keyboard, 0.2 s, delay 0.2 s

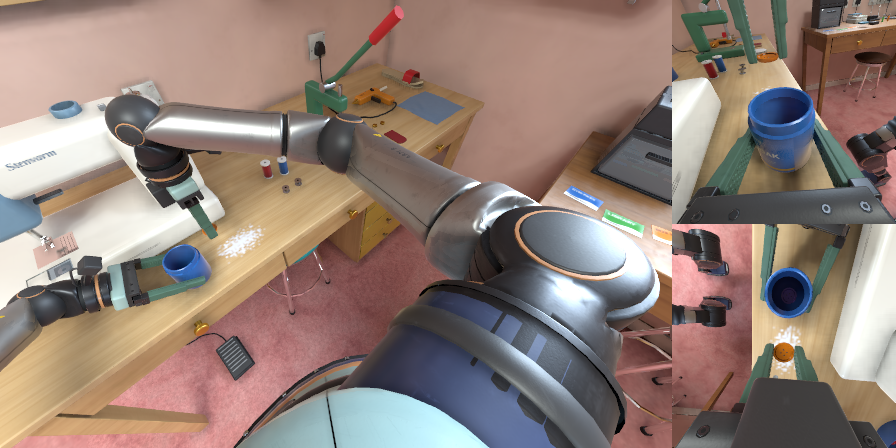R -263 412 321, 2 100 -1, -69 2 72, 27. L -309 494 274, 77 37 52, 56 0 -83, 68. Camera 1282, 0 78 62, 100 0 0

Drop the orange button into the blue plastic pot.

R> a14 f4 s13 x27 L> x10
